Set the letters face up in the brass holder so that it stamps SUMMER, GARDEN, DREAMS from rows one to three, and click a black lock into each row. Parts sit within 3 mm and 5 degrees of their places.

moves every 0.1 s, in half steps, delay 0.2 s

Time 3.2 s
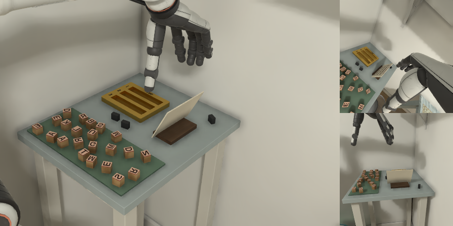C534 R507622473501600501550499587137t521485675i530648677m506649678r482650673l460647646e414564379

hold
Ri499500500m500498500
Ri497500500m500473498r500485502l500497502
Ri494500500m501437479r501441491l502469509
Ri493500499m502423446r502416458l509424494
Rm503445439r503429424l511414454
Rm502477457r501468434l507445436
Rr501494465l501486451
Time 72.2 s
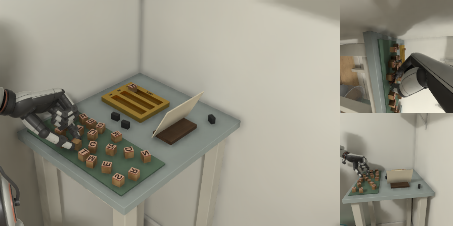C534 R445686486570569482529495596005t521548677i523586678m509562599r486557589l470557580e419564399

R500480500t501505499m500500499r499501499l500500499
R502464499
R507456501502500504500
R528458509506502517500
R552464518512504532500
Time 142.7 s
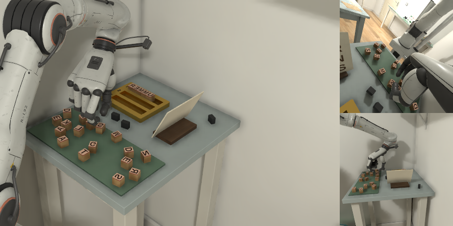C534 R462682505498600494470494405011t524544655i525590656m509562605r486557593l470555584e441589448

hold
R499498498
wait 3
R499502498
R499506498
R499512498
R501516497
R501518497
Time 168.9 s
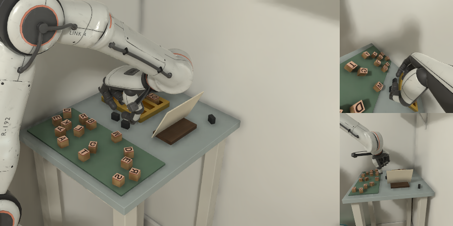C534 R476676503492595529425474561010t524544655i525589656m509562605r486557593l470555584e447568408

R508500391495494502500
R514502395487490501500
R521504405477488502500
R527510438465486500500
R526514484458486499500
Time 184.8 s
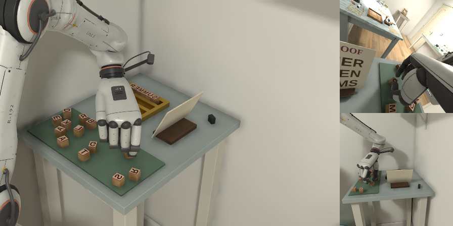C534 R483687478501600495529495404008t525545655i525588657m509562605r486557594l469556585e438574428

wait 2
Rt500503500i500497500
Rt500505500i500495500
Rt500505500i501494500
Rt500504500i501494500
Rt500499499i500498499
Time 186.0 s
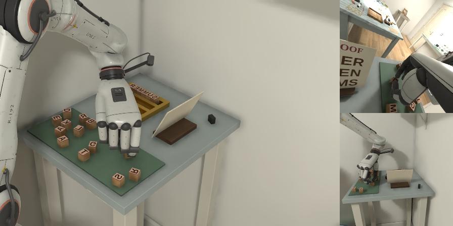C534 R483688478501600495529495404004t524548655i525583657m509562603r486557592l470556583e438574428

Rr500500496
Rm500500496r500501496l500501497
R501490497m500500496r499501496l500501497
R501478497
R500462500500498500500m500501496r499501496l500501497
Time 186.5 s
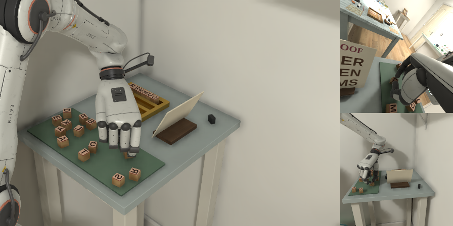C534 R483688478501600495529495404003t525548655i526583657m509561596r486558585l470558577e438574428

R499456503500494500500
R499464513500478500500m500501497r500502498l500501497
R500476524500462500500m500502498r500502498
R499484531500452500500
R498488534500446500500
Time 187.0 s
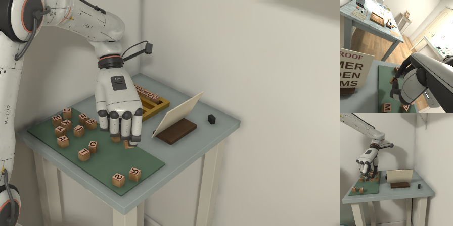C534 R483679480501600495536495407004t525548655i526583657m509562590r486559580l469559573e436572424

R500490535500444500500
R500492535500442500500
R499492536500442500500
R499494536500444500500
R499494536502444499500
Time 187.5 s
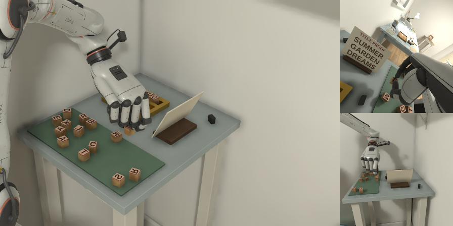C534 R483676490503600495577495437004t525548655i526583657m509564589r486560579l469560572e431569420

R500494535502444499500
R500494533502442499500
R500496533502444499500
R500496535502444499500
R500496535501444502500
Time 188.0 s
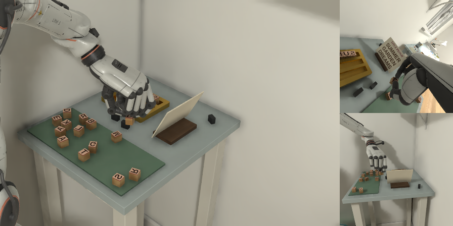C534 R483675500506600496599494486004t525548655i526583657m509564589r486560579l469560572e429566412

R500496535501442502500
R500496535503444501500
R500496535504444500500
R500498535503444501500
R500498533502444499500
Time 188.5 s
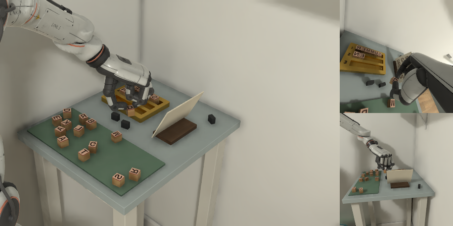C534 R483675510507600498592494539004t525548655i526583657m509564589r486560579l469560572e428565405

R502496534503444501500
R502496530503452501500
R504498524504460500500
R503500521504466500500
R504498518503470501500
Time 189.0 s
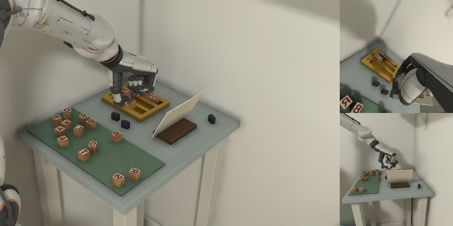C534 R483674520508600501561494579004t525548655i526583657m509564589r486560579l469560572e430565404

R504498518503472501500
R503498516503472501500
R503500516501474502500
R501500517501472502500
R502500519501470502500
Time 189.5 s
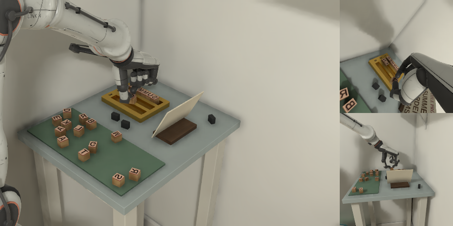C534 R484674526508600504534493594004t525548655i526583657m509564589r486560579l469560572e433566407

R500500520501468502500
R500500524501462502500
R502500528503454501500
R502502534503448501500
R501502537501446502500
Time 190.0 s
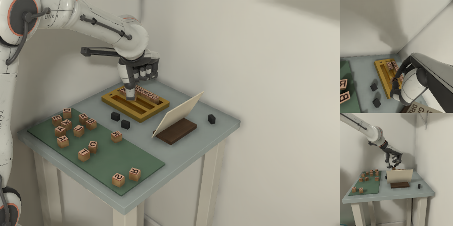C534 R484675532507600505504494600004t525548655i526583657m509564589r486560579l469560572e439568414

R501504537502444504500
R501506537502444504500
R502508534501448502500
R500508529501454502500
R501508522501462502500
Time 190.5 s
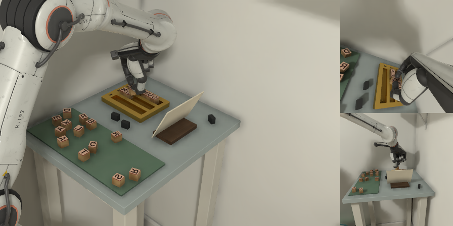C534 R484676543505600509454494588004t525548655i526583657m509564589r486560579l469560572e450577428

R501510517501472502500
R500510511501482502500
R500508504501492502500
R501502502501498502500
hold
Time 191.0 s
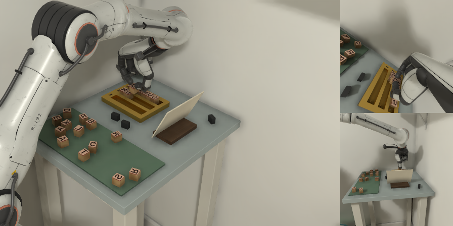C534 R484679549502599510427494569004t525548655i526583657m509564589r486560579l469560572e457589440

R501500497
R501500497500500500500
R499498498
hold
hold
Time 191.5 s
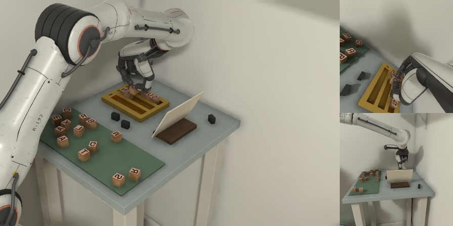C534 R484680549501599510427494568004t525548655i526583657m509564589r486560579l469560572e458590441

hold
R501502497501498502500
R498508496504496505500
R498514496509498500500
R498518495510500493500
R498514495
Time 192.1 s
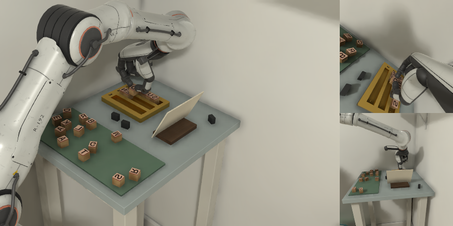C534 R484681549499599512426491566004t525548655i526583657m509564589r486560579l469560572e459590441

R498510496
R501506497
R501502497
R498498496
R498498495
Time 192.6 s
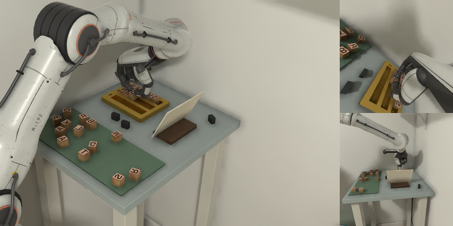C534 R484684549502599516426491566004t525548655i526583657m509564589r486560579l469560572e458589440

R498498496498500501500
R499500498495500504500
R500500500491498509500
R503502501487498510500
R505502502489500509500
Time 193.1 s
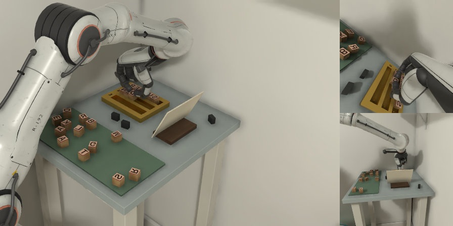C534 R483685548500599513426491566004t525548655i526583657m509564589r486560579l469560572e458589440

R503504503493500508500
R501502502
R499502503
R497500503
hold
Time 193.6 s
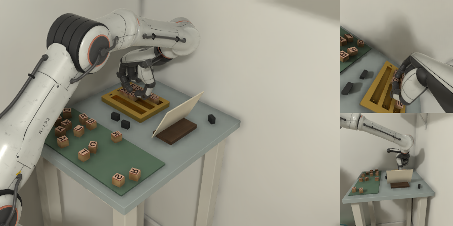C534 R484686549493600506426491566004t525548655i526583657m509564589r486560579l469560572e462596445

R497500499t501506497i500496498r500501500
hold
hold
hold
Rt501503499i501497499
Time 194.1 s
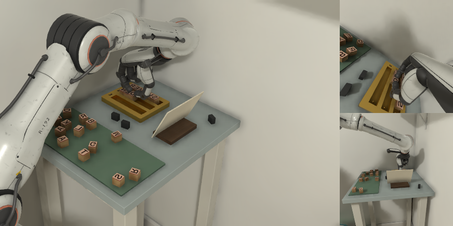C534 R483686550493600506426491566004t525548655i525584657m509564589r486561579l469560572e462596445

Rt500500501i500499500
Rt500499500i500501500
Rt500498500i500502500
Rt500497500i500503500
Rt500499500m500498507r500496504l501498505
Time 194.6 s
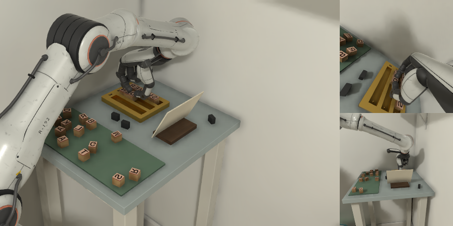C534 R483686550493600506426491566005t525548655i525584657m509564589r486561579l469560572e462596445

Rm500497510r500497509l500498504
Ri500500499m500498512r500498506l501497508
Rm500500509r500499504l500499505
Rm500501506r500500503l500500505
Rl500500502
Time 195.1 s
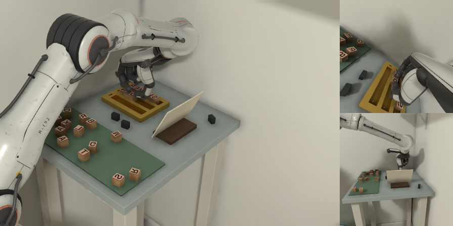C534 R483686550493600506426491566006t525546655i525586657m509561600r486558587l469556578e462596445

Rm500500502r500500503l501500502
Rr500500503l501500502
R499494498r500500503l501500502
R498484501r500500503l500499502
R498470501
R497458499500502500500l500499501
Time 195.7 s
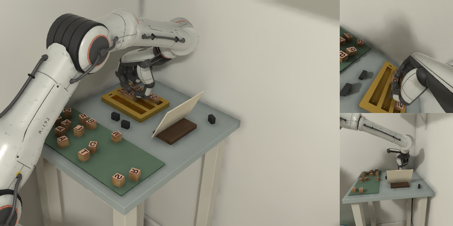C534 R483686550493600506426491566006t525546655i525586657m509561605r486557592l470557583e461596445

R499452487500514500500t499497500i499503500
R500454465500530500500l501500500
R504458446502542499500
R504466437502550499500t500499500
R505476432499554498500
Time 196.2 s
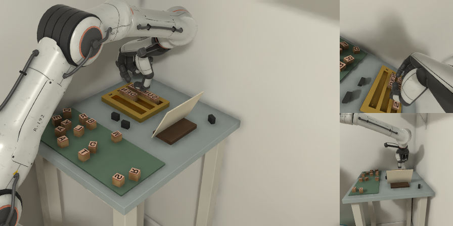C534 R483676547494600506434491574010t524544655i525589657m509562605r486557594l469555585e458588439

R504482430499556498500
R504486430499556498500
R505488432499556498500
R504490435497554499500
R503490433497554499500
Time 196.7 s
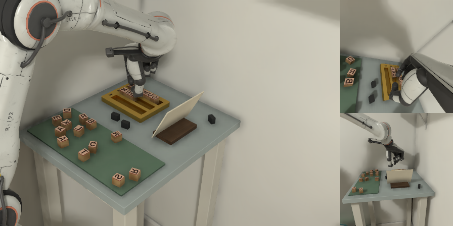C534 R484670529498600509479491597011t524543655i525589657m509562605r486557594l470555585e443569414

R503492437499550498500
R503496448499542498500
R503498457497536497500
R502498462495532498500
R501498464497530499500
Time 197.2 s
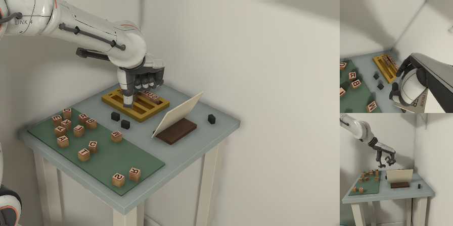C534 R486668512502599510528490595011t524543655i525589657m509562605r486557594l470555585e429563395

R502498466497528499500
R502498466497526499500
R502500466497528499500
R503502463497530499500
R504500461497534499500
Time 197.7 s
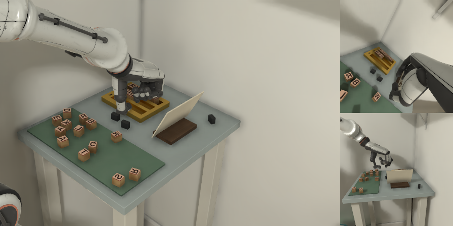C534 R486668502504600509554491584011t524543655i525589657m509562605r486557594l470555585e424563386

R504500456496540500500
R507502447496546500500
R509504437497554497500
R508506435497556497500
R509506437497556499500
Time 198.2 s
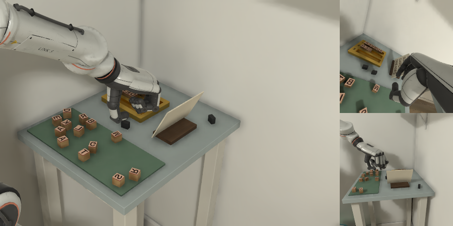C534 R486669490505600507580492560011t524543655i525589657m509562605r486557594l470555585e420563378

R508510435496556500500
R508512435496558500500
R508516435496558500500
R509520437494554501500
R508524444494548501500
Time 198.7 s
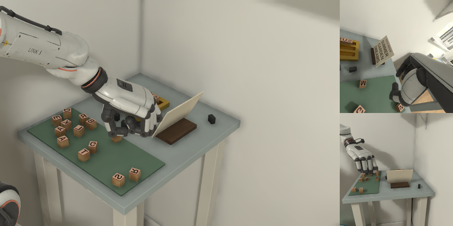C534 R488672472506600504599493510011t524543655i525589657m509562605r486557594l470555585e420563375

R505526454496542500500
R505528467496530500500
R504528479496520500500
R504520489497510499500
R502510495
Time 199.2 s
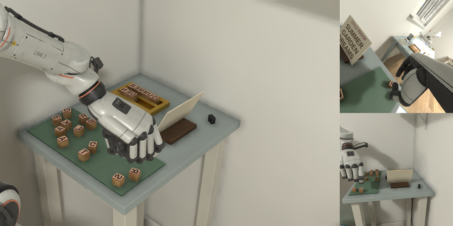C534 R489679458506600500595494470011t524543655i525589657m509562605r486557594l470555585e422563381

R501504497
R500502500498500501500
hold
hold
hold
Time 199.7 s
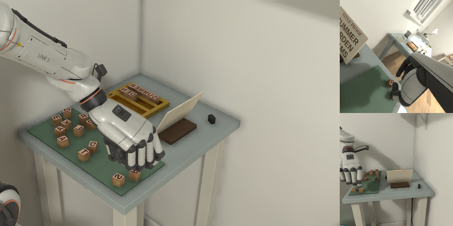C534 R489682456506600498594494465011t524543655i525589657m509562605r486557594l470555585e423563384

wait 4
R500500500
hold
hold
R502500499
R502504499
R500508500
R500514500501502502500
R500516500
R500518500
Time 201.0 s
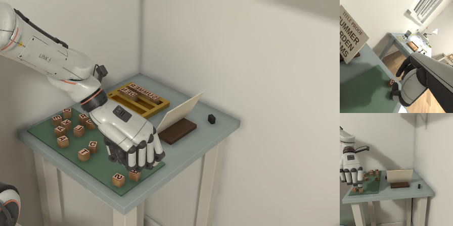C534 R489683457506600498594494465011t524543655i525589657m509562605r486557594l470555585e424563386

R500516500
R502512499
R502506499
hold
R499500498
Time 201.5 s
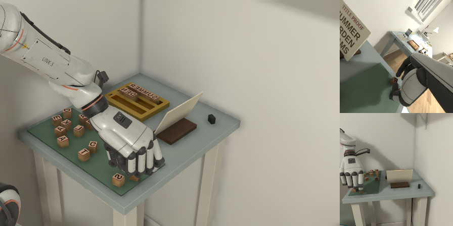C534 R489688457505600498593494465011t524543655i525589657m509562605r486557594l470555585e425563389

Rt500504500i500497500
Rt500506500i500495500
Ri501495500
Rt500503500i501495500
Rt500500499i500498499
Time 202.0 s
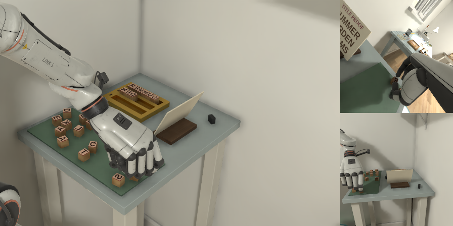C534 R489688457505600498593494465007t524547655i525587657m509562605r486557594l470555585e425563389

Rt501502497i501496497m500500496r500500497l500501497
Rt501503497i501496497m500499495r500500496l501500496
Rt501505498i501495498r500500496l501501496
Rm500500495r500500496l501501496
Rm500500495r500500496
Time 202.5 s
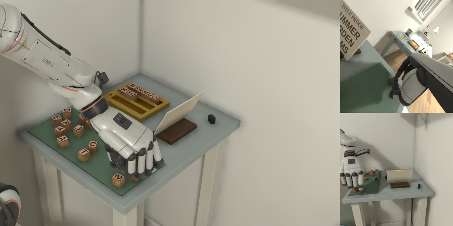C534 R489688457505600498593494465006t525546654i526585656m509561602r486557591l470556582e425563389

Rr500500496l500501497
R500498500t500505498m500500496r499501496l500501497
R500490500m500500496r499501496l500501497
R500480500
R500464500m500501497r500501497l500501497
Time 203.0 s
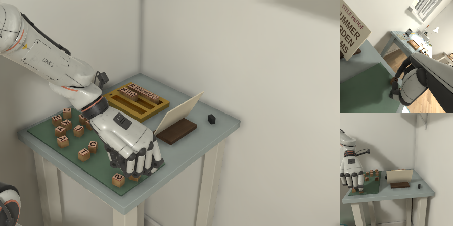C534 R489688457505600498593494465006t525546655i525586657m509561595r486557585l470558577e425563389

R497454503500496500500
R487456525501482497500
R478466549501466497500m500502498r500502498
R474478573499456498500
R475486586499452498500
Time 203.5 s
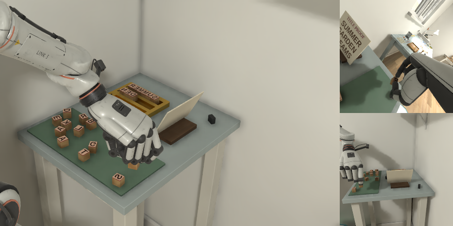C534 R488679459506600499595494470006t524546655i525586657m509562591r486559581l469559573e422563382

R480492597501452497500
R487494598503454497500
R493496602504456498500
R496498603504458500500
R501500605506460499500
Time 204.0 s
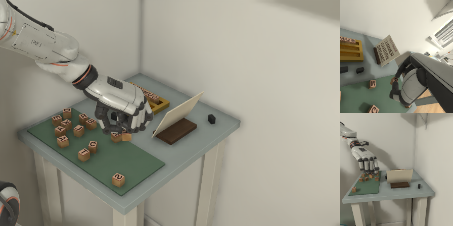C534 R483675483510600501599490513007t524546655i525586657m509564589r486560580l469559573e424563387

R506502605505462498500
R507502604505466498500
R510504605506466499500
R512506604506468499500
R516508603506470499500
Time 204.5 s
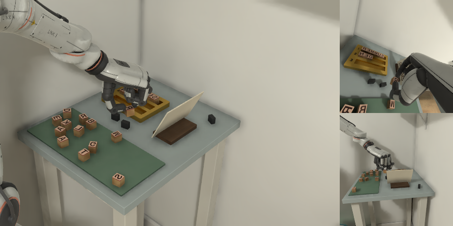C534 R483675512510599505587489548007t524546655i525586657m509564589r486560580l469559573e428564402

R515508592506474499500
R513508578506478499500
R511510559506484499500
R511510539504488498500
R507508521
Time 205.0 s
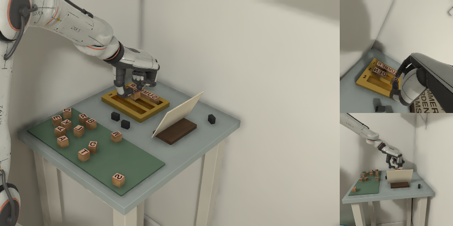C534 R486678539508599510572488569007t524546655i525586657m509564589r486560580l469559573e434569419

R504506509504498500500
R502504504
R502500499
hold
hold
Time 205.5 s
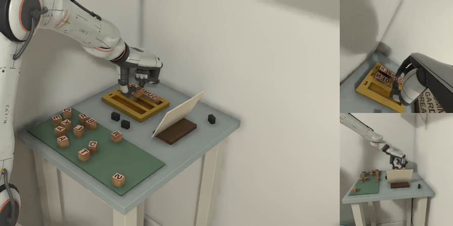C534 R487680545508599512567486572007t524546655i525586657m509564589r486560580l469559573e436572424

hold
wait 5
R500496496
hold
R501498497
hold
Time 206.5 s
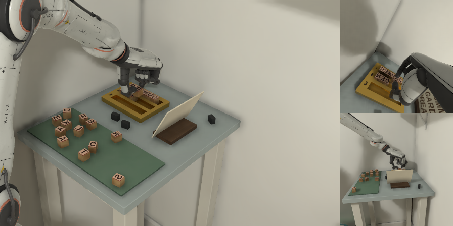C534 R487680545508599512568486572007t524546655i525586657m509564589r486560580l469559573e436572424

hold
R498502496
R498506496502500499500
R500512496
R501514497
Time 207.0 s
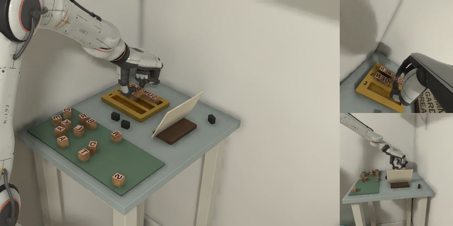C534 R487680545508599512568486572007t524546655i525586657m509564589r486560580l469559573e436572424

R501514497
R499512498
R498508496
R498504496
R498502496
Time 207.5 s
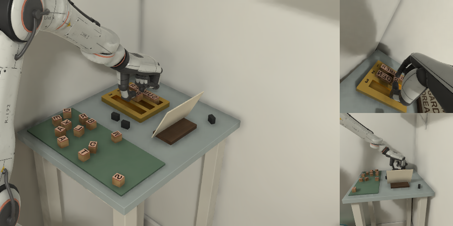C534 R487684545508599513568485572007t524546655i525586657m509564589r486560580l469559573e436573426

R498502496
R499506498
R498508501498500501500
R498508501
hold
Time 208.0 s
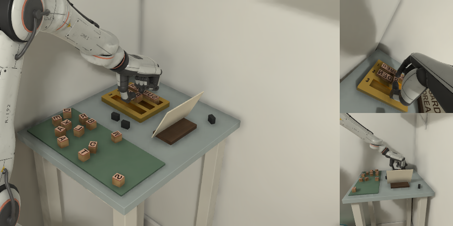C534 R487686545508599513568485572007t524547655i525586657m509564589r486560580l469559573e436573426

R499500498501500502500
hold
hold
hold
Rt500502499i500497498
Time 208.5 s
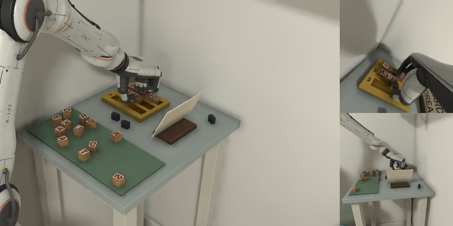C534 R487687545507599512568486572007t524547655i525586657m509564589r486560580l469559573e437573427

Rt499500500i500499500
Rt500499500i500501500
Rt500498500i500502500
Ri500503500
Rm500498506r500497504l500498505
